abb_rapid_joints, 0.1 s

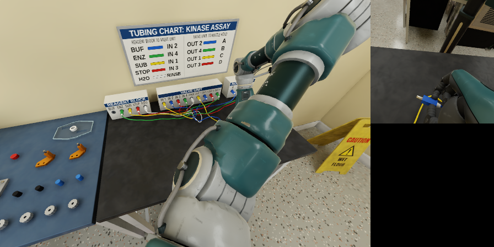R joints 37 133 -98 85 -47 83 25, -64 -616 78, -26 -19 -95, -11 98 -16, 1, tips 18 35 106, 19 58 106, 7 45 62, -10 43 55, -22 42 50. Torso joints 643. Base. Head -72 46. Camera 74 -84 516, 21 -66 -72, -95 -31 0
MoveAbsJ [37.3,132.6,-97.7,85.2,-46.7,82.9,24.6], vmax, fine, tool0;
g_MoveTo 1.4;
Set_thumb [17.6,35.3,105.8];
Set_index [18.5,57.9,106.5];
Set_middle [6.5,45.4,62.2];
Set_ring [-9.7,43.3,55.4];
Set_little [-22.1,42.4,50.5];
Set_torso [643.3];
Set_base [0.0,0.0,0.0];
Set_head [-72.2,46.0];

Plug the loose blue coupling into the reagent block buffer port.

MoveAbsJ [33.7,135.2,-88.2,92.3,-51.6,82.6,21.4], vmax, fine, tool0;
g_MoveTo 0.0;
Set_thumb [20.6,56.3,92.8];
Set_index [22.5,39.9,95.5];
Set_middle [6.6,44.6,62.6];
Set_ring [-9.8,43.5,55.4];
Set_little [-21.6,41.9,50.8];
